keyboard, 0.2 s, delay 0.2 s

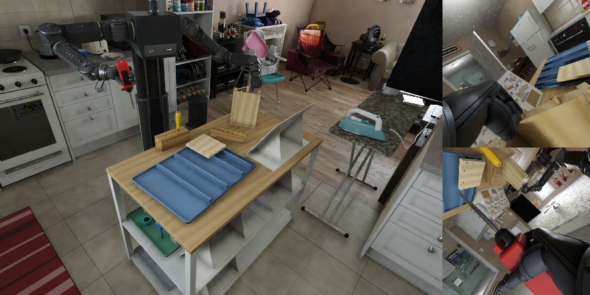R -354 409 1037, 69 1 -73, 73 0 69, 30, tips 12 -1 106, 22 45 100, 4 38 100, -12 39 99, -24 48 90. L 241 594 1492, -4 93 -36, -13 35 93, 0, tips 18 -37 68, 14 -43 105, 5 -36 62, -8 -34 55, -19 -32 51. Base. Camera 1646, 4 57 82, 100 -7 0

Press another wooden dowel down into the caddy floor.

R> x15 L> index 0 1 0
